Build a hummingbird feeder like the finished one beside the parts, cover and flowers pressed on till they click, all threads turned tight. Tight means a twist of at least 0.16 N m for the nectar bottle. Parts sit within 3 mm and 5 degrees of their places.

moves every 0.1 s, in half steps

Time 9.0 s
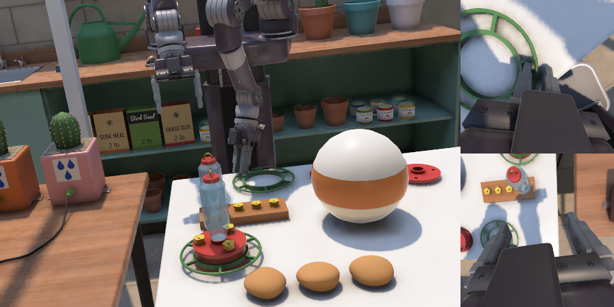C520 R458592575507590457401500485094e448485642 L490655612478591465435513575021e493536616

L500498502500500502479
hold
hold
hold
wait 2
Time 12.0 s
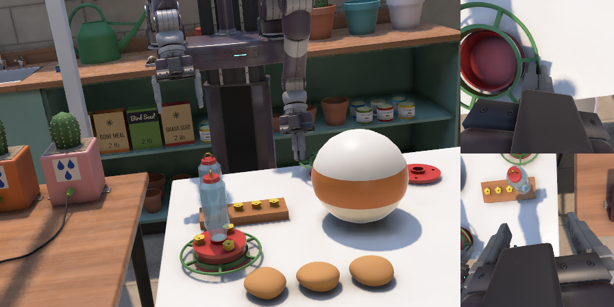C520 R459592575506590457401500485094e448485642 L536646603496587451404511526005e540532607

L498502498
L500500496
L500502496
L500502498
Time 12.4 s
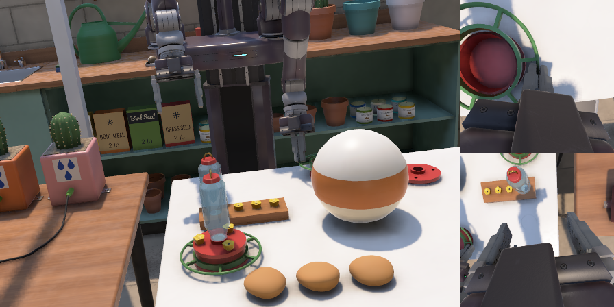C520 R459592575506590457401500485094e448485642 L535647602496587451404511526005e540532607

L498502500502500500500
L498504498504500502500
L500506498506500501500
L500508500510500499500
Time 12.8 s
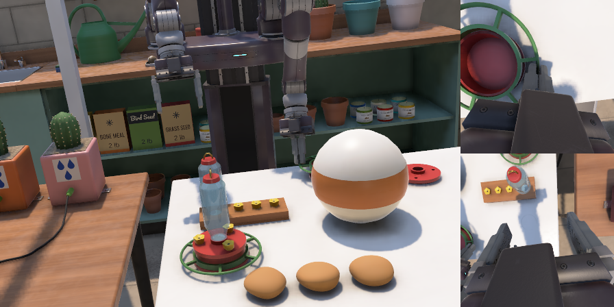C520 R459592575507590457401500485094e448485642 L535648601496588453404509526005e540532607

L500510500510500499500
L498514500508500499500
L498514500
L500512502
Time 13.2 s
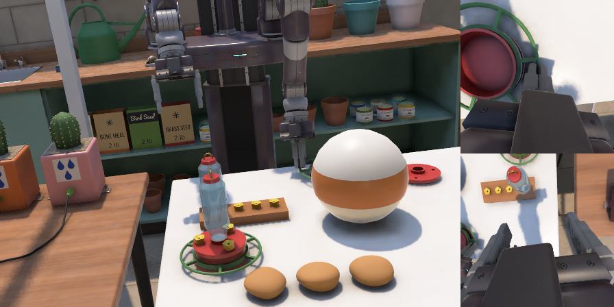C520 R459592575507590457401500485094e448485642 L535651601496591459404508527005e539533606

L500508502
hold
L498500502
hold
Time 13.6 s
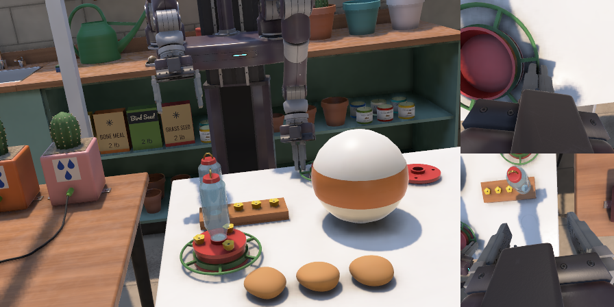C520 R459592575506590457401500485094e448485642 L535653601496591459404508527005e539534606

hold
hold
L500498502500500500513
hold
hold
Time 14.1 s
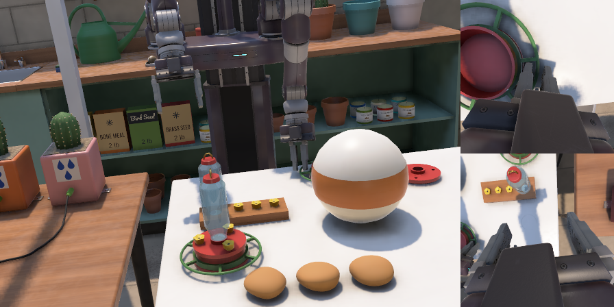C520 R459592575507590457401500485094e448485642 L535653601496591459404508527018e539534606

hold
L498488502
L499470506500502500500
L507458509500498500500
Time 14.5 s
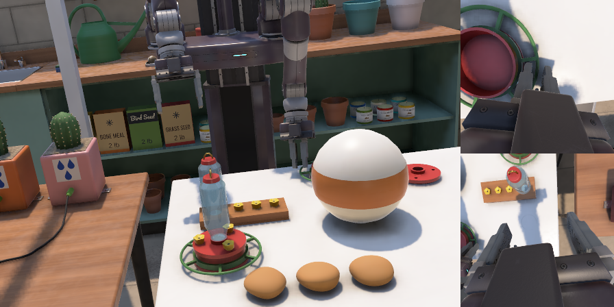C520 R459592574507590457401500485094e448485642 L535650602496591459404508527018e539531606

L519454508500492502500
L542460498498478502500
L575472484498456502500
L600480475500442502539
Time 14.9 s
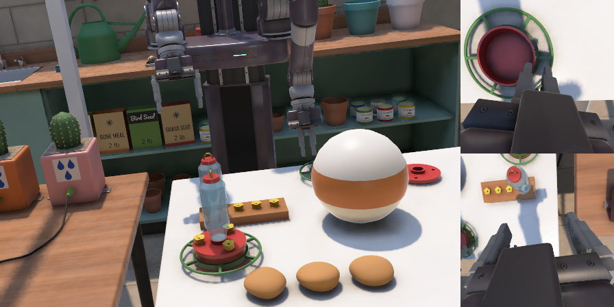C520 R459592575507590457401500485094e448485642 L545642601502591458401507510018e547523609

L612482474500438502500
L616482473498444502500
L616482471496452502500
L615482470498460502500
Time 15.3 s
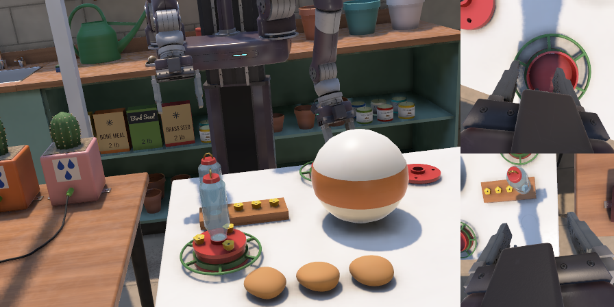C520 R459592575507590457401500485094e448485642 L570638595516591461405504469057e562517614

L613482470498464502500
L614482472498466502500
L614482472498468502500
L603490471498472500500
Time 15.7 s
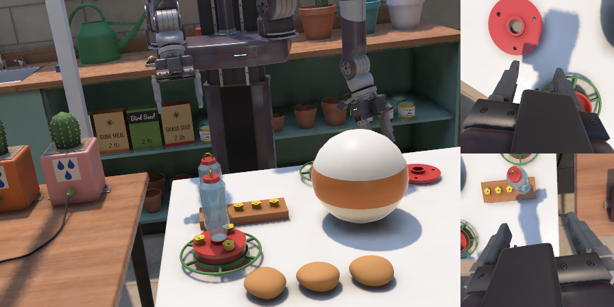C520 R459592575506590457401500485094e448485642 L596635589523591465416501446057e574515620

L588502472498478500500
L562516477498488500500
L534526482
L513524489
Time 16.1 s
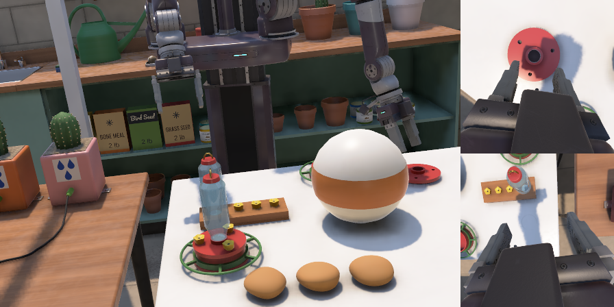C520 R459592575506590457401500485094e448485642 L610638584526591467422500438057e580521621

L502512496
hold
hold
hold
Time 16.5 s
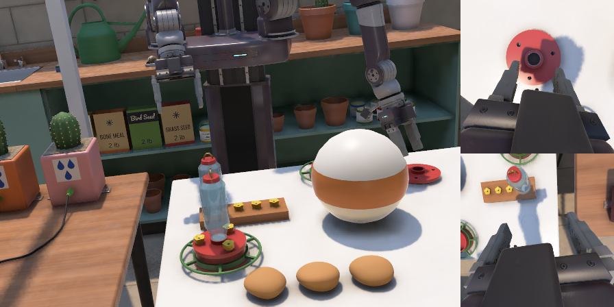C520 R459592575506590457401500485094e448485642 L611640583527590467422500438057e580523621

hold
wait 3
L508514497498498498500
L515530492
L519538490498498498500
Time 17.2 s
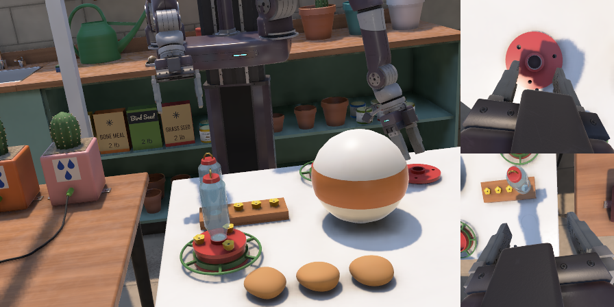C520 R459592575506590456401500485094e448485642 L612643582527590466422500437057e581527620

L517536488
L513530491
L507522493
L502512498
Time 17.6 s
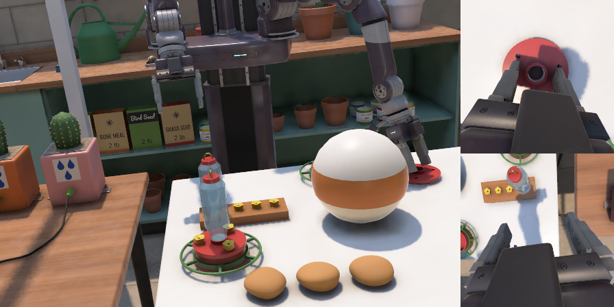C520 R459592575506590457401500485094e448485642 L616651579528590466423500437057e582535620

hold
hold
L500496502500500500460
L500498502500500500460
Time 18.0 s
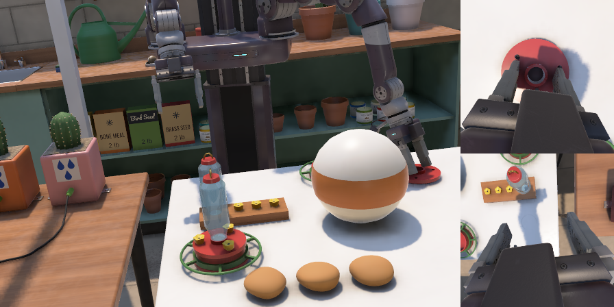C520 R459592575506590457401500485094e448485642 L616651579528590466423500437049e582536620

L498498500498500500460
L498498500500500500490
L498498502500500500490
L498498502500500500490
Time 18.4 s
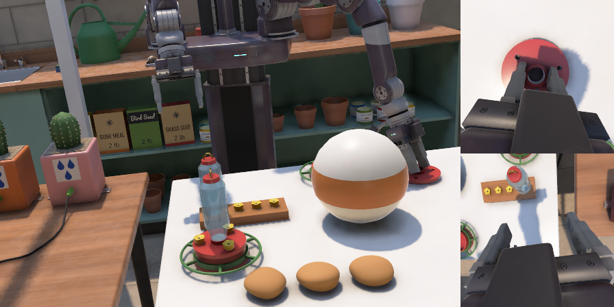C520 R459592575506590457401500485094e448485642 L616651579528590466423500437037e582536620

hold
hold
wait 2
L500480502
L496460502
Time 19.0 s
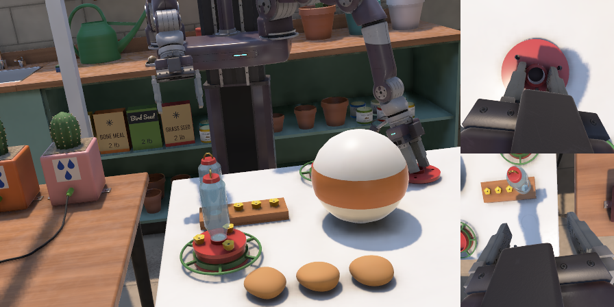C520 R459592574506590457401500485094e448485642 L616650579528590466423500437037e582534620

L483452506500502500500
L465456512500504500500
L436466521502510502500
L408476526504516504500
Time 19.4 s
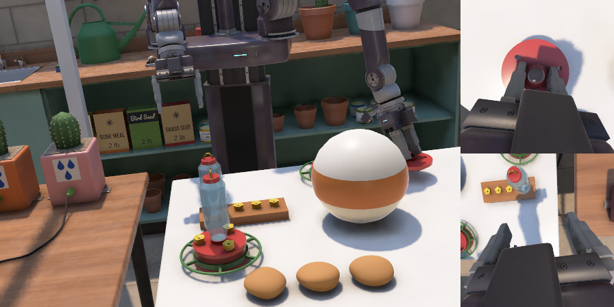C520 R459592575506590457401500485094e448485642 L608641581526590465420500440037e579524620

L393480532507518505500
L387480534507520505500
L385482534506524503500
L385482534506526503500
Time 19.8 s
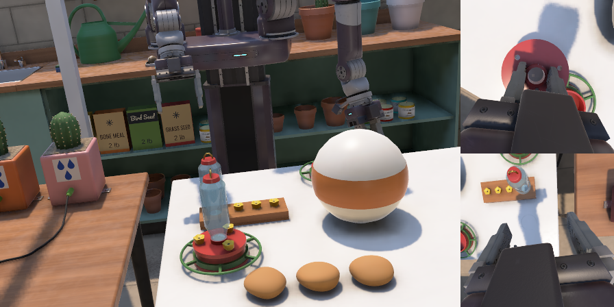C520 R459592574506590457401500485094e448485642 L584637588519592466412501452037e568516617

L387480534506528503500
L391484532506528503500
L408498528506524503500
L434514521504518504500
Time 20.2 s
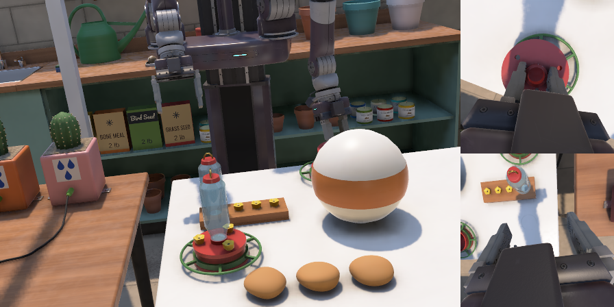C520 R459592575506590457401500485094e448485642 L562635594511594468405501470037e555512614

L463526512
L485532506
L496520502
L498504502
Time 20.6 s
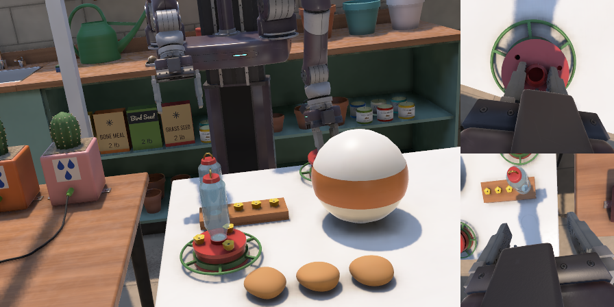C520 R459592574506590457401500485094e448485642 L557641595509594468403500474037e552518611

hold
hold
hold
L502498502
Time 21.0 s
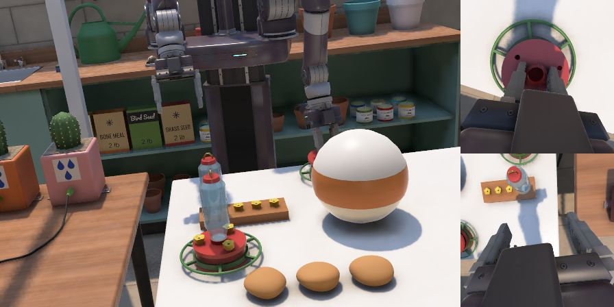C520 R459592575506590457401500485094e448485642 L557641595509594468403500474037e552518611

L504500504498500500500
L504504504
L500506502
L498504500
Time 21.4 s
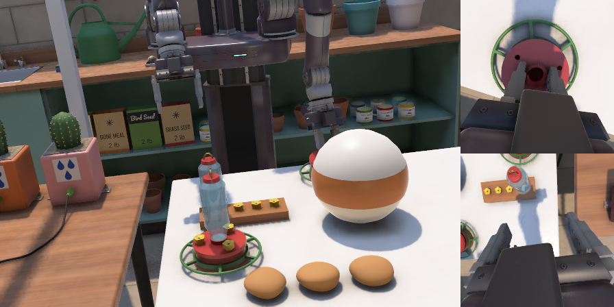C520 R459592575506590457401500485094e448485642 L557642595509594468403500474037e553519611

L498502498
L500500498
L500500498
L500500498
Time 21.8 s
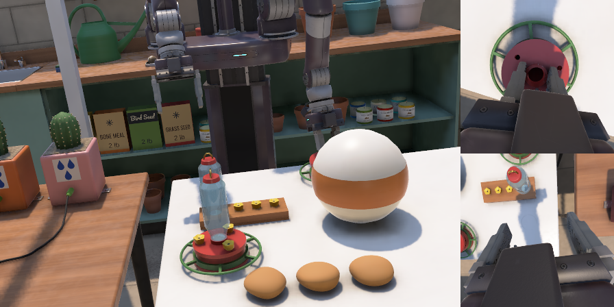C520 R459592575506590457401500485094e448485642 L558643595509594467403500474037e553520611

L500500498498500500500
L500500500496500498500
L500502500494500499500
L498502502494500497500
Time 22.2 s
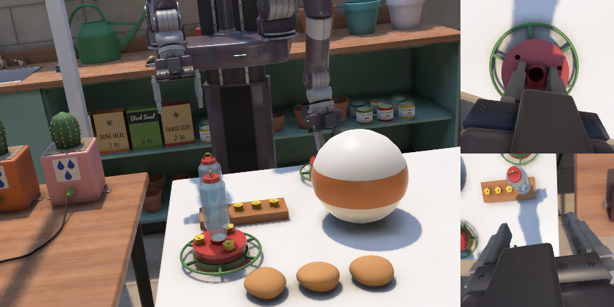C520 R459592575506590457401500485094e448485642 L558644594509593464403500474037e553521611

L498500502492500497500
L498502502490500497500
L500502504490500497500
L500506504
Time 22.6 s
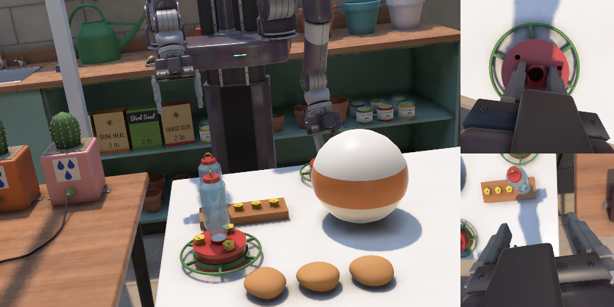C520 R459592575506590457401500485094e448485642 L558644594511590458403500474037e553524611

L498508502
L498514502
L498518502500500500500
L498522502
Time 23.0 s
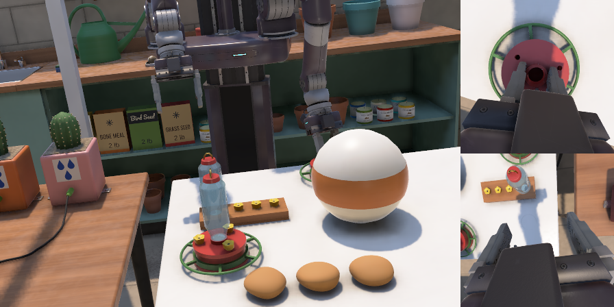C520 R458592575507590456401500485094e448485642 L558645594512589456404500474037e553525611

L500526502
hold
hold
hold
R510506483500498500488 L500504504
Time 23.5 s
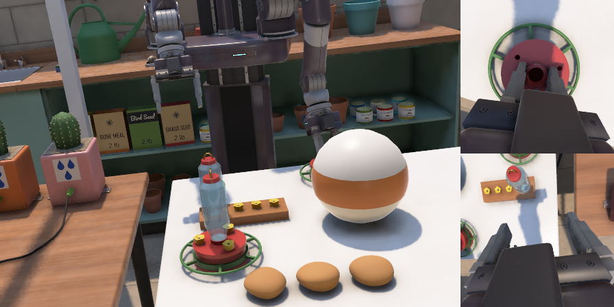C520 R458592575507590456401500485094e448485642 L558645594512589456404500473037e554526611

R520514466 L498484502
R530524446500496500500 L490462499
R537530434498494500500 L474450499500504500500
R540534425498492498500 L439462496500518500500
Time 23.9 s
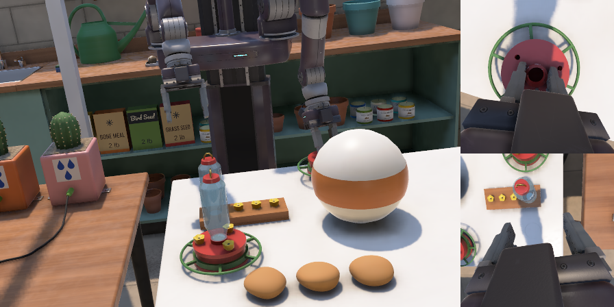C520 R465597563508590457402500482082e451493634 L555639594511590458403500475037e550518612

R540538425498494498500 L406480490500530500500
R531540436498496500500 L384490484500538500500
R521540453496498500500 L376494485500542500500
R513536470 L372494488500542502500
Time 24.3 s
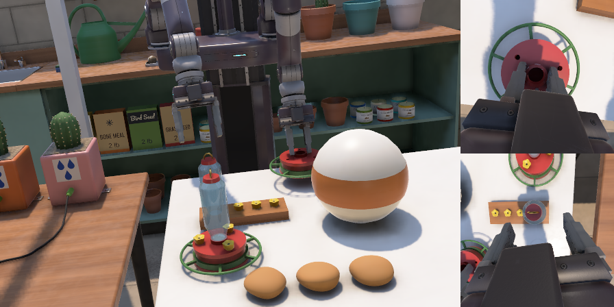C520 R472606549509590457402499478082e455508626 L532636591500590457400501501037e531516610

R506528483 L372494488500542502500
R501516494 L372494488500540500500
L374496487500538500500
L384500488500534502500
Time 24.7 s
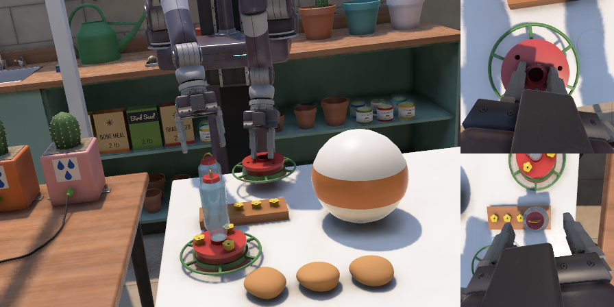C520 R473611547509589456402499478082e456513624 L504636588488590459404501529037e511514613

L400504489500528502500
L431510493500518502500
L459518496500510502500
L480524498
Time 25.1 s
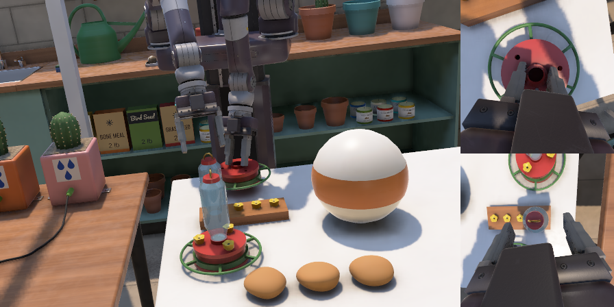C520 R473611547509589456402499478082e456513624 L488638586482590461410500543037e502518615

L492528501
L496526502
R500498502 L498522502
L500514502
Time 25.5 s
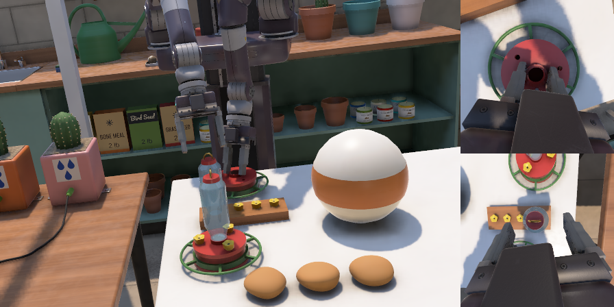C520 R473611547509589456402499478082e456513624 L487645586481590462410500543037e500524614

hold
hold
hold
R502514504500498500500 L502498502
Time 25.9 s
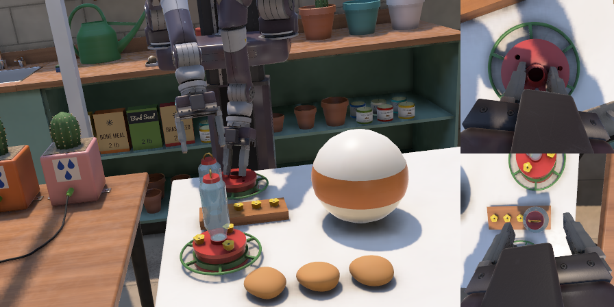C520 R473611547509589456402499478082e456513624 L487645585481590461410500543037e500524614

R507530505 L500496502500498500517
R508542501 L500496502
R507548493
R506550485
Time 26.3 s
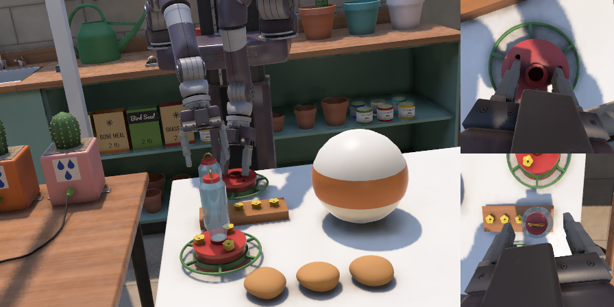C520 R475621546510589456403499478082e457521622 L487644585482590461410500543054e500524614

R506548481
R504538483
R503526488
R501512494
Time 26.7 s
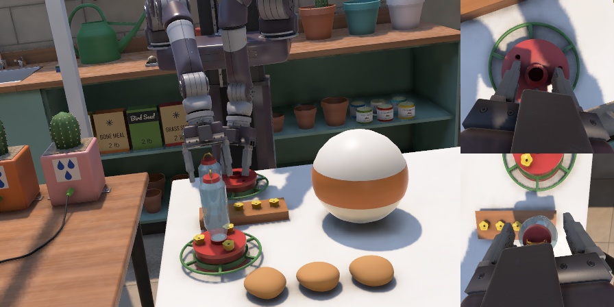C520 R476629542510589456403499478082e458532620 L487645585482590461410500543054e500524614

hold
R500498502
R500498502500500500468
hold
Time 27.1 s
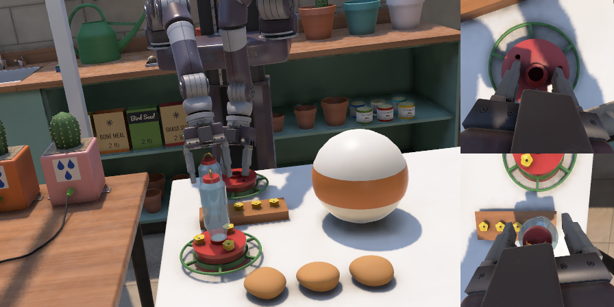C520 R476629542510589456403499478062e458533619 L487645585482590461410500543054e500524614

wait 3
R500498502500500500493
hold
hold
R498480502 L503478506
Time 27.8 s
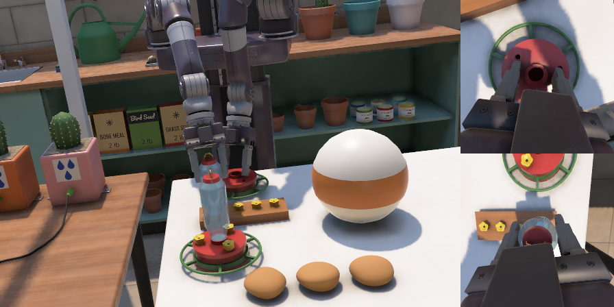C520 R476629542510589456403500478056e458533619 L487644586482590461410500543054e500524614

R498460502 L507458505
R499448506 L517454488500496500500
R493446511 L530462465500490500500
R482450520 L547474433500482500500
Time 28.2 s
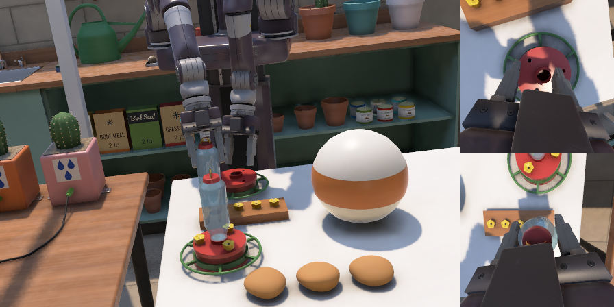C520 R474618543510589456403500477056e457524621 L492635581484590461408500538054e505516615

R466458536500504500500 L560484407500474500482
R446466558500508500500 L567488396498472500500
R430474576502512500500 L567490396498476500500
R421478585502514500500 L559496409498480500500
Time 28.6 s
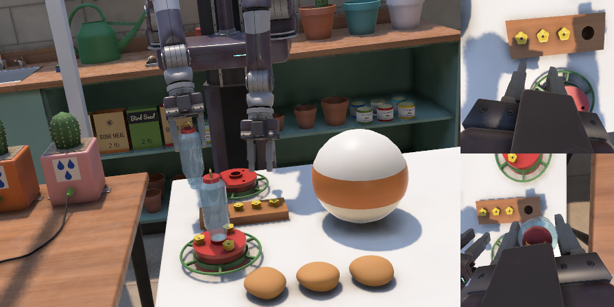C520 R462611556507589455401500484056e452508626 L507633558491590458402499520036e516517609

R417478587502514500500 L546508423498484498500
R417478587502516500500 L524522445
R417478585502516500500 L507530469
R418480581502518502500 L501520488
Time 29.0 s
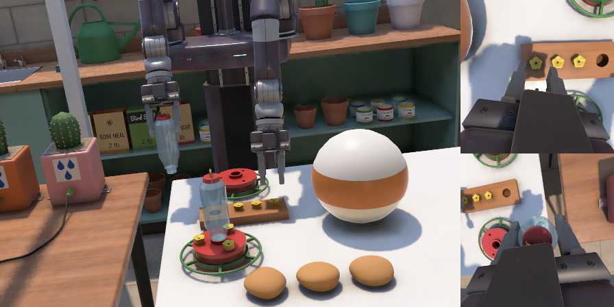C520 R445606574502589454400500496056e443495634 L512638548494590457401500515036e521525605

R424482577502518502500 L500506498
R440486561502514500500
R460490540502510500500
R478496520
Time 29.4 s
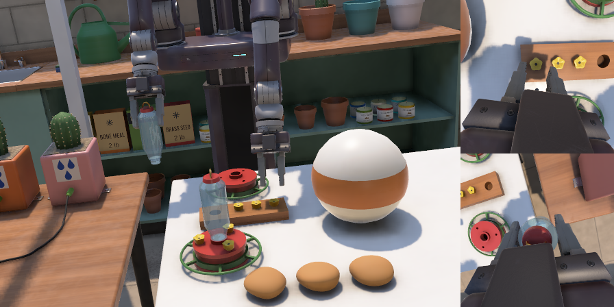C520 R434604585498589455400500505056e437489640 L512639547494590457401501515036e521526605

R493498507
hold
hold
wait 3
L502498502
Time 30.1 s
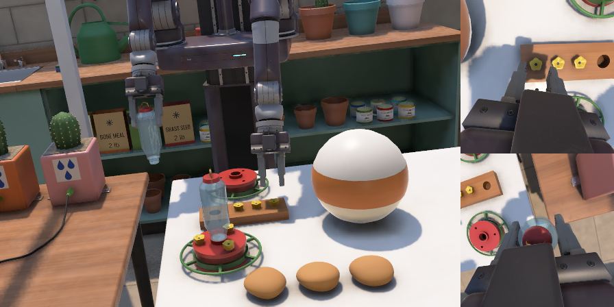C520 R433604585498590456400500505056e436489640 L512639547494590457401501515036e520526605

hold
hold
hold
L500512498
L499526492
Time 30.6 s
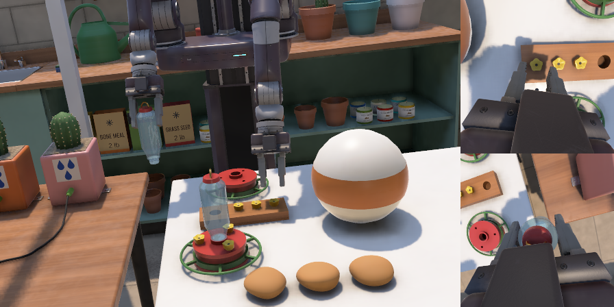C520 R433604585498590456400500505056e436489640 L512640547494590457401501515036e521527605

R500498502 L499532488500500502500
L499528488
L499524490
L499520492
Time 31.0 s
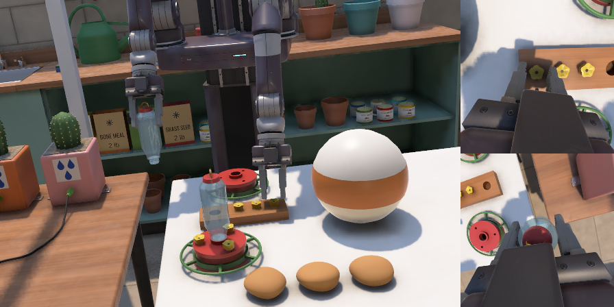C520 R433604585498590456400500505056e436489640 L512647544493590457401500515036e521535604

hold
L500502500
hold
L500498502500500500464
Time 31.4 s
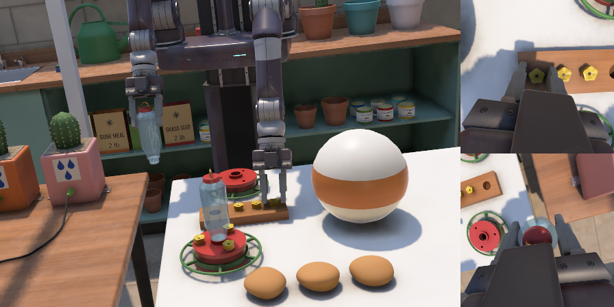C520 R433604585498590456400500505056e436489640 L512648543493590457401500515036e521537604

hold
hold
hold
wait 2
L500478502
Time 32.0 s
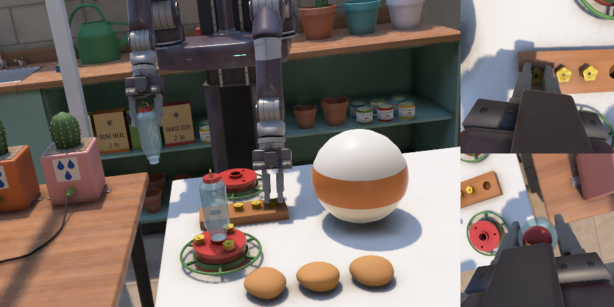C520 R433604585498590456400500505056e436489640 L512648543493590457401500515021e521537604

L498458504
L493450513
L485452530500504500500
L468460558500510500500
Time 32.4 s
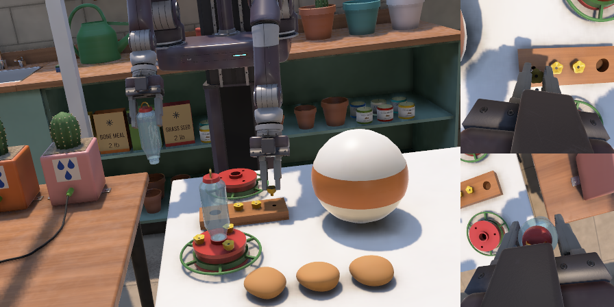C520 R433604585498590456400500505056e436489640 L510639546493590457401500516021e520527605

L453470586500514498500
L442476601500518498500
L443480605502520500500
L449492590502520502500
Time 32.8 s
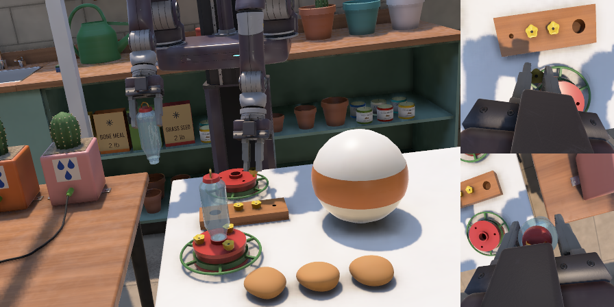C520 R433604585498590456400500505056e436489640 L499633566488590458404501528021e512516611

L461508569502516502500
L478526541
L492532517
L499522506
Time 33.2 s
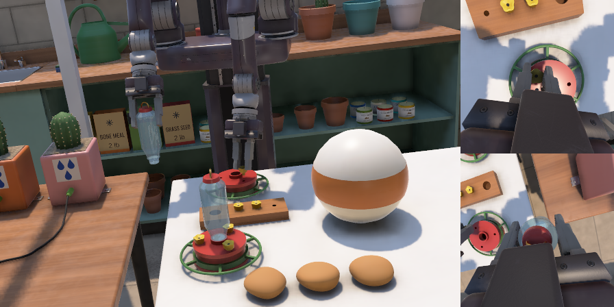C520 R433604585498590456400500505056e436489640 L493638576485590460406500535021e507518613

hold
hold
hold
L500500504
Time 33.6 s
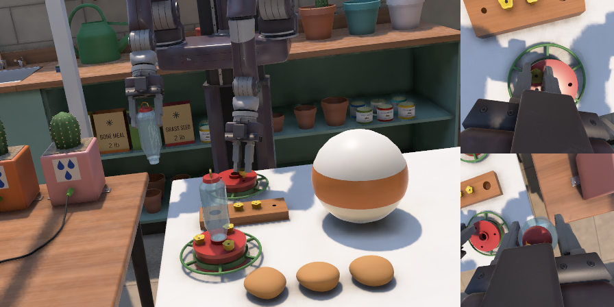C520 R433604585498590456400500505056e436489640 L493639576485590460406500535021e507519613

L501504506
L501506506498500502500
L499506506
L498504504500500502500
